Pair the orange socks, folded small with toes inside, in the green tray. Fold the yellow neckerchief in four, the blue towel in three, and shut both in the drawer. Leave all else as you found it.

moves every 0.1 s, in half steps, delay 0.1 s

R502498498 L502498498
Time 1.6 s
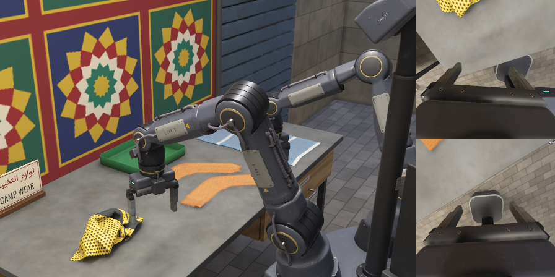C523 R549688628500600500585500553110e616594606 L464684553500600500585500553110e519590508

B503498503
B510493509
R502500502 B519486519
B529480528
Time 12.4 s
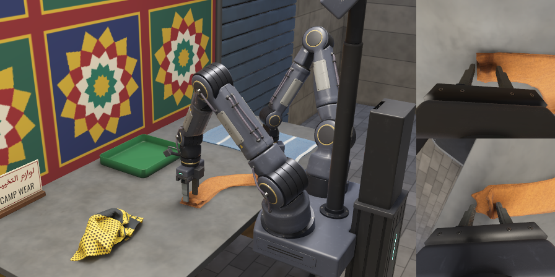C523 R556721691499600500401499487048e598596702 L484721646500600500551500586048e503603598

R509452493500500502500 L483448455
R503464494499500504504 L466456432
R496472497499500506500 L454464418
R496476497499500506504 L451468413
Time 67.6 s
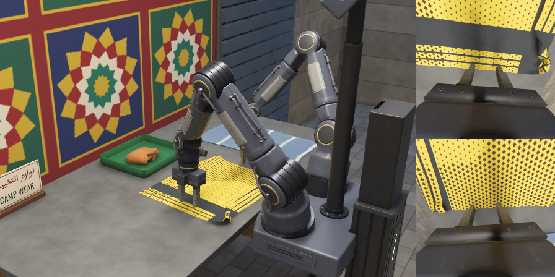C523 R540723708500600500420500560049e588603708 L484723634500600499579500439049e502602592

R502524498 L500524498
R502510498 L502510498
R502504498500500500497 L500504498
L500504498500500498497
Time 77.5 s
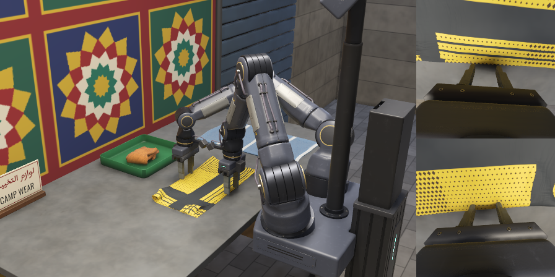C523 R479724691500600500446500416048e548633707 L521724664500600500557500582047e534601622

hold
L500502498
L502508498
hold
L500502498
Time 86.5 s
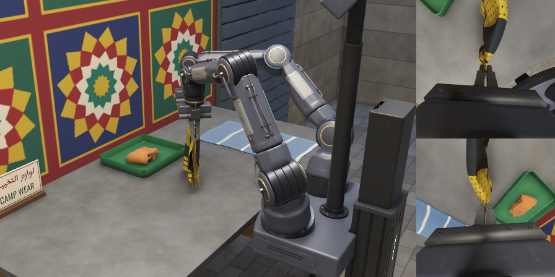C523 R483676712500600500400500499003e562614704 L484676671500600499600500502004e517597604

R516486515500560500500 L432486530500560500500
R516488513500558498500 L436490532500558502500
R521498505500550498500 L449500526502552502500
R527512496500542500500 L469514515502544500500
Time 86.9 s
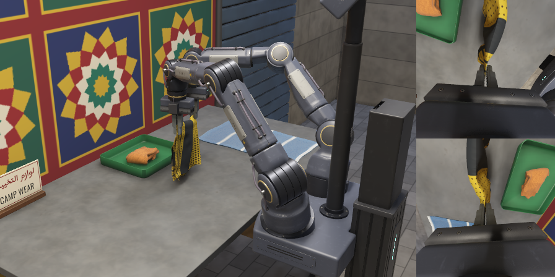C523 R487674716501600500409500541003e564611703 L470674678500600500592500460004e508606611

R539536482500526502500e535484512 L505536495502526500500
R551556470 L536556475502510502500
R561566459503502505500 L559564461503504505500
R568566454505500507500 L568566454503502507500
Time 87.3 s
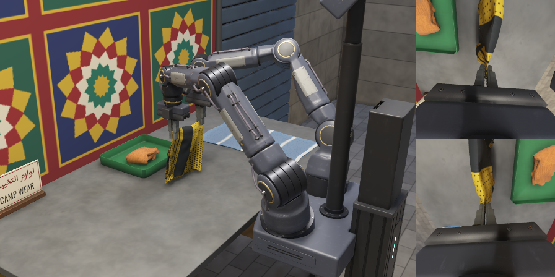C523 R497685711499600501416498554003e574606705 L474685675499600501584502446004e509603607

R572564453505500507500 L573564451505500507500
R575566451505500507500 L575566451505500509500
R573562451505500509500 L573564451505500509500
R573562451505500509500 L573562451507500509500
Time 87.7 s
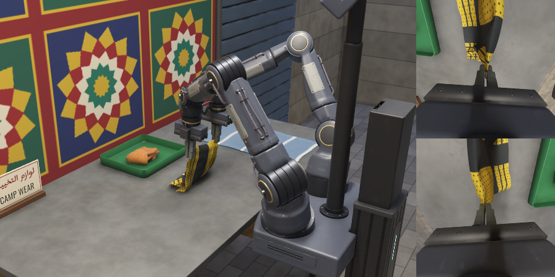C523 R510697702494600505416492554003e583600702 L487697666493600504584508446004e515597601

R574562453505500509500 L573560451507500509500
R572558453507500509500 L572558453507500509500
R570556452507500509500 L572558455507500509500
R570556454507500509500 L570556454507500509500e560490532
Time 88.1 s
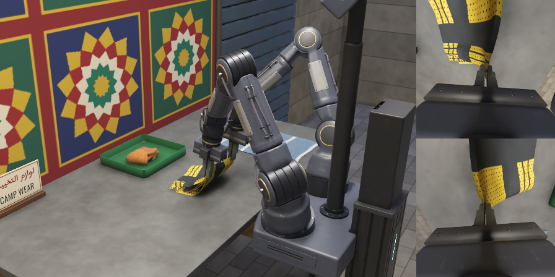C523 R525710692487599509417484554003e587596698 L502710656486599509583516447004e523593601

R563550459505500507500 L563548457505500509500
R557544460503500507500 L557542462503502507500
R548534467e475500482 L545534469
R537526473500500502510 L534528475502500500510
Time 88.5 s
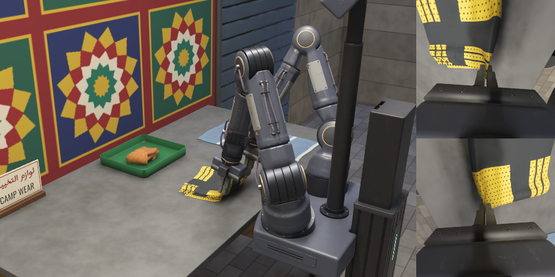C523 R538721684481598512418478553003e582595693 L515721648481598512582522447004e536593609

R523512485500502500508 L523514485500500500506
R511500494502502500519 L511500492500500500517
R507494495 L507494495
R505492495500500500517 L507492495500500500522
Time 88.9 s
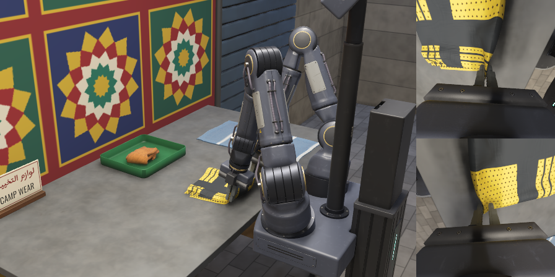C523 R542723681481597512418477553012e581595692 L519723645481597512582522447010e539593611

R505486497498500498500 L507486495498500498500
R505476497497500493507 L505476495497500495520
R503456496494500489500e556494517 L501456492494500489500
R501438494490500484500e570494521 L498436489490500484500
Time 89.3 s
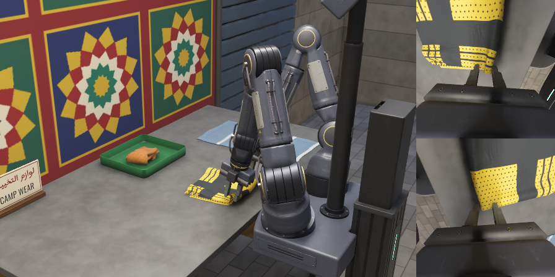C523 R543719681484598511418481554030e588593693 L520719644484598510583519447030e534590603

R498430488489500482510 L488430474489500482510
R492434476488500484500 L472436449490500484500
R485444469490500486509 L457444428492500489510
R483448467494500489500 L450446417493500491500
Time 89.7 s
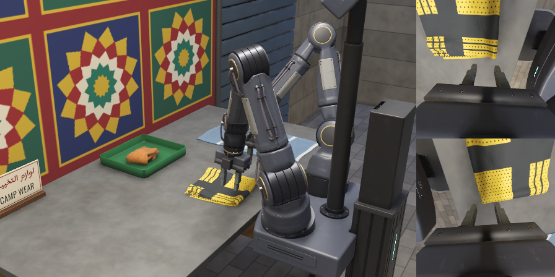C523 R542705678495600503416494555047e597592694 L516706637495600504584506446047e526587582

R486456471495498493500 L457456428493500491500
R492476485 L478478460
R498496498498500498500
R502500500
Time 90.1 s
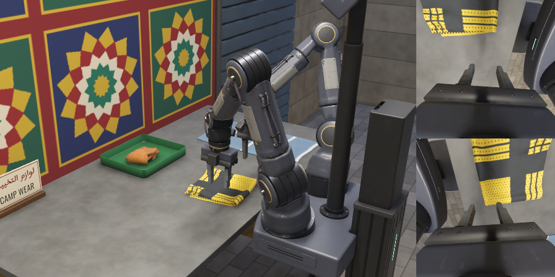C523 R539698673500600500416500554049e597591693 L509698625500600500584500446050e526587571

hold
hold
B500499500
B500493500
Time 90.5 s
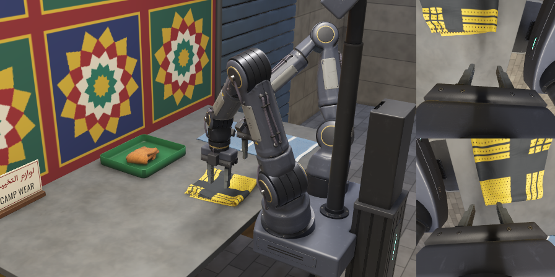C523 R539698674501600500416501554049e598591693 L509699626500600500584500446050e526587571

B500485501
B500476501
B500468501
B499459501
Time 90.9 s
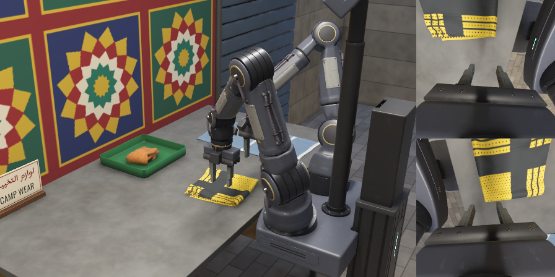C523 R543698679501600500416501554049e602591701 L512699631500600500584500446050e531587579

B499453502
B499446502
B500441502
B500437502
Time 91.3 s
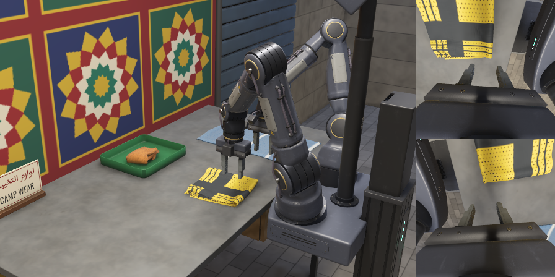C523 R554698696501600500416501554049e614591719 L524699648500600500585500447050e544587597

B500433502
R502500500 B499430503
B499427503
B499427502
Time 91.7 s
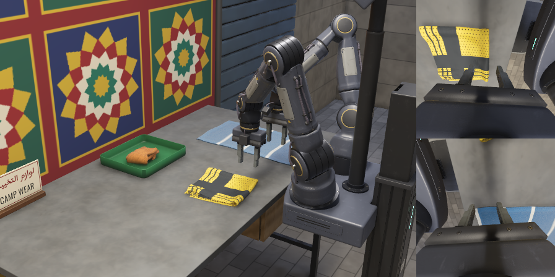C523 R572698724501600500415501553049e629591744 L542699675500600500585500447050e560587621

B499427502
B500428503
B500430503
B500434502
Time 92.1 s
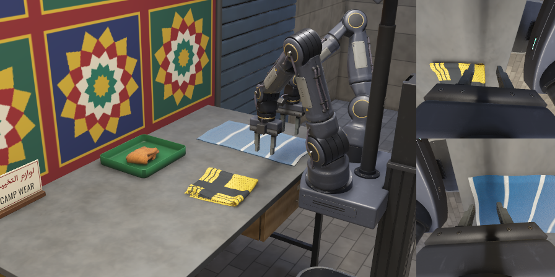C523 R587698749501600500415501552049e645591769 L558699700500600500585500448050e576587646

B499439502
B499444502
B499451502
B500458501
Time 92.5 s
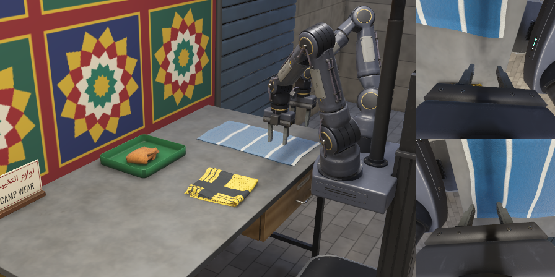C523 R600698769501600500414501552049e657591790 L571698720500600500586500448050e589587666

B500466501
B500474501
B500481501
B500490500
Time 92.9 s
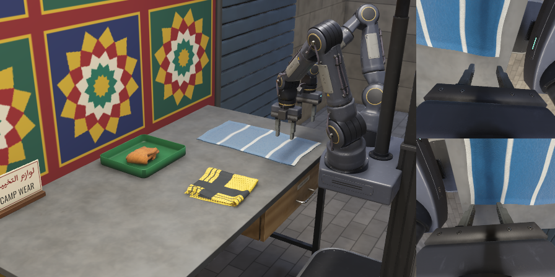C523 R606698779501600500414501552049e663591800 L577698730500600500586500449050e596587676

hold
hold
hold
hold
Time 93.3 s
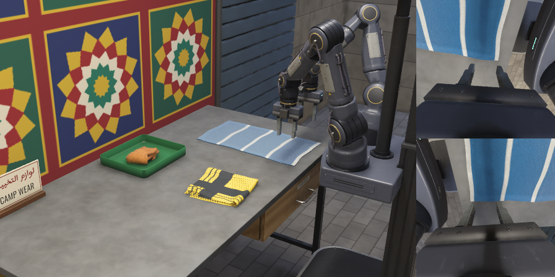C523 R606698779501600500414501552049e664591801 L577699731500600500586500449050e596587676

hold
R522536489500502500500 L517534493500502500500
R540572478500504500500 L532572487500506500500
R547588475500506502500 L539588484500506500500
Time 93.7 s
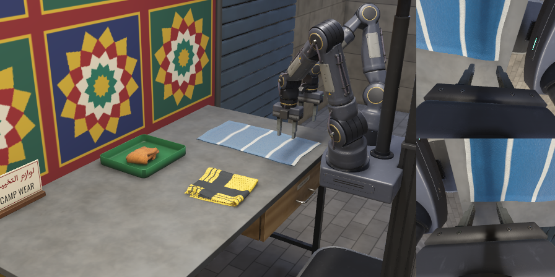C523 R609704778501600500415501553049e660592801 L579704730500600500585500448050e594588681

R540584478500506502500 L534584487500506500500
R527578486 L522578491
R511568494 L509568495
R502550498 L502550498
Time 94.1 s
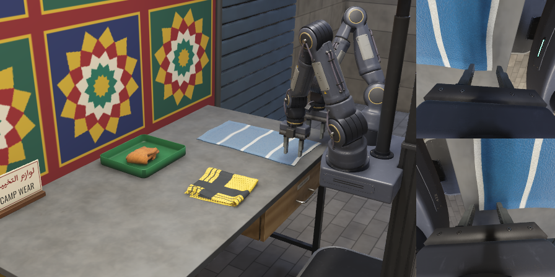C523 R616723775500600500417500555049e645597801 L585723728500600499583499445050e589592698

R502532498 L502532498
R502514498 L502514498
hold
hold
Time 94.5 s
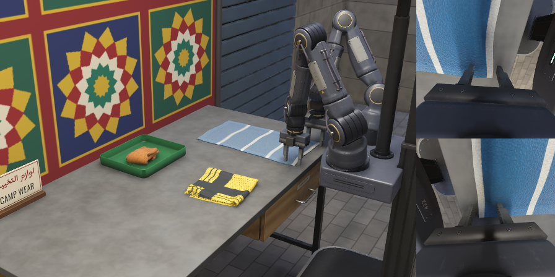C523 R616727774499600500417499555050e641598800 L585726728500600500583501445050e588594703

hold
R500506500498500498491 L500506500500500498490
R495504503498500498477 L495504503498500498477
R491504505 L491504505
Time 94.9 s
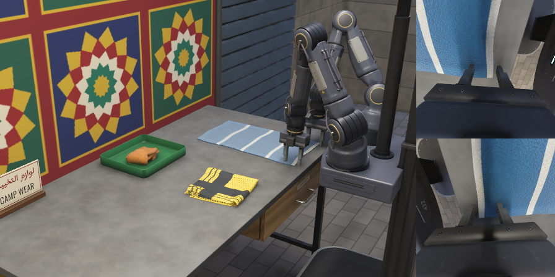C523 R616727775499600500417499555048e641598800 L585727728499600501583501445050e588594703

R491504507498500498490 L489504506498500498464
R495504505498500498490 L493504503
R491504507500500498490 L493504503498500498490
R489504508500500498490 L491504505498500500493
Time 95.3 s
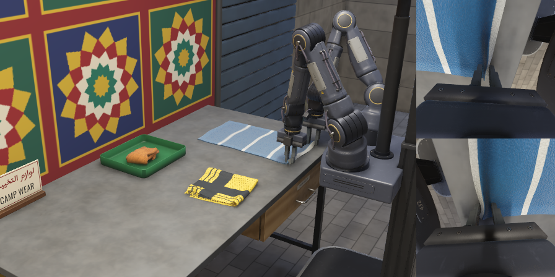C523 R613726776499600500417499555026e641599802 L582726730500600500583500445012e586595702

R489504508500500498490 L489504506500500500494
hold
R500504502500500500492
R500504502500500500492 L498504500
